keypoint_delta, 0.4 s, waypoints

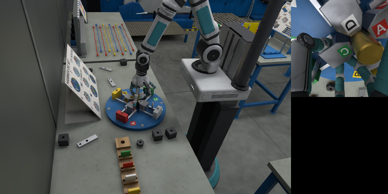R 25 765 977, 0 100 -3, -85 1 52, 37, tips 0 -35 146, 111 -36 130, 12 18 145, -12 18 146, -112 -36 130. Base. Camera 835, 5 62 78, 100 -8 0

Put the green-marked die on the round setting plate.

R499500500522500486481501512t500483499i501499499m507509499r495508499l500500499 B500500500
